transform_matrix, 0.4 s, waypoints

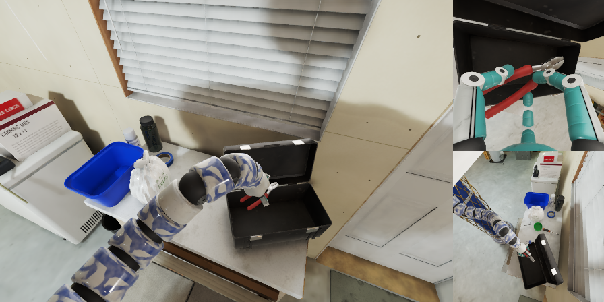R 849 -462 245, 44 -18 -88, 8 -97 24, 41, tips 0 -33 147, 14 8 142, -32 17 147. Camera 396 -501 864, 68 27 -69, 37 -93 0
matrix: 0.896 0.083 0.436 0.849 0.178 -0.967 -0.181 -0.462 0.407 0.240 -0.881 0.245; gripper: 0.041; thumb: 0.000 -0.033 0.147; index: 0.014 0.008 0.142; middle: -0.032 0.017 0.147

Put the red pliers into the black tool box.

matrix: 0.916 0.027 0.400 0.860 0.114 -0.974 -0.194 -0.499 0.385 0.223 -0.896 0.144; gripper: 0.026; thumb: 0.001 -0.020 0.142; middle: -0.016 0.002 0.140
